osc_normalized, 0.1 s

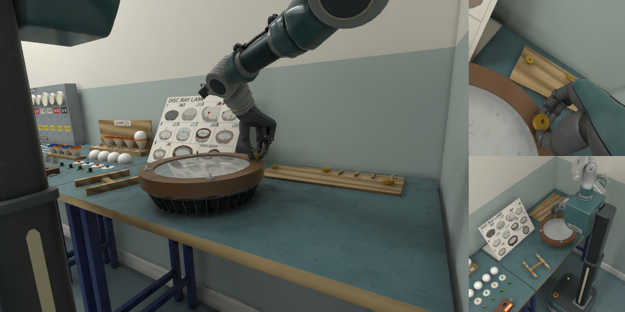R 376 -199 101, 1 0 -100, 98 -20 1, 15, tips 14 32 124, 23 65 125, 6 60 125, -10 43 56, -22 42 51. Base. Camera -248 -545 249, 82 54 -21, 54 -84 -5

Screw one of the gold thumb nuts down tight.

[0.000, 0.000, 0.000, 0.000, 0.000, 0.000, 0.66, 0.006, -0.007, 0.000, 0.000, 0.013, 0.000, 0.000, 0.017, 0.004, 0.000, 0.000, 0.000, 0.000, 0.000, 0.000, 0.000, 0.000, 0.000]
